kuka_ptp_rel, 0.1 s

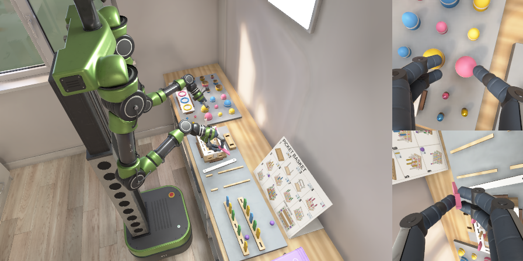R joints -33 -19 119 123 54 58, 467 -126 1014, 49 -16 -86, -84 15 -51, 1, tips 0 -10 145, 12 9 146, -12 8 147. L joints 27 0 92 40 -81 57, 530 367 904, 45 18 -87, 16 -98 -12, 43, tips 0 31 145, 12 -30 146, -12 -29 146. Torso joints 769. Base. Camera 178 -983 2070, 13 69 -71, 96 -26 -7

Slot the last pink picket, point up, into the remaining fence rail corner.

R: PTP_REL {A1 -1.81, A2 3.16, A3 -0.39, A4 5.33, A5 5.79, A6 -4.04}
R: GRIP(0.0)
L: GRIP(43.7)
